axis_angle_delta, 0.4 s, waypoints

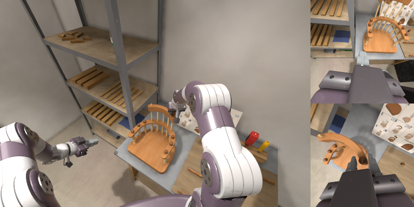R 565 -252 1156, 42 -6 -90, -13 -99 0, 37. L 512 221 1073, 50 -65 -57, -81 -59 -3, 0. Base. Camera 25 -17 1773, 71 -16 -69, -22 -98 0

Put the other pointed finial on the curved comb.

right position: -3.6 -3.0 3.0; rotation: -0.02 -0.02 -1.00 4.0
left position: 0.0 0.0 0.0; rotation: 0.79 -0.62 0.05 0.1
base: 0.0 0.0 0.0
